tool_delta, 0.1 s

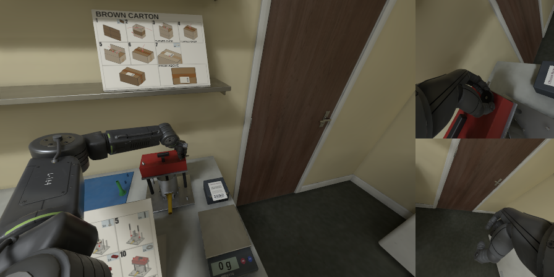R 453 279 156, 0 100 0, 50 0 87, 17, tips 14 19 90, 14 60 91, 5 37 63, -9 34 55, -18 33 50. L -132 459 577, -2 100 -2, -25 -2 -97, 22, tips 14 -23 104, 20 -58 105, 5 -58 105, -8 -34 54, -18 -33 49. Base. Head 30 31. Camera 714, 0 52 85, 100 0 0

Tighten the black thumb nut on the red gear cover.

R500501500500500500499t500500500i500500500m500500500r500500501l500500500 L499498499502500567484t500486495i499510497m500511496r500500498l501500499 B500500500 E499500
